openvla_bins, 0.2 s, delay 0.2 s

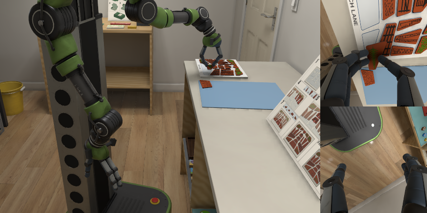R -206 256 1073, 8 94 32, 82 12 -56, 126, tips 0 -75 146, 12 74 147, -12 74 147. L 250 -217 1522, 0 90 43, 98 9 -17, 20, tips 0 18 144, 12 -20 146, -12 -17 146. Base. Camera 1347, 1 -90 -43

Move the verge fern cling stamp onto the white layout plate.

128 128 128 128 128 128 255 128 128 128 128 128 128 128 128 128 128 129 129 128 128 128 10 128 128 128 128 128 128 128 128 128 128 128 128
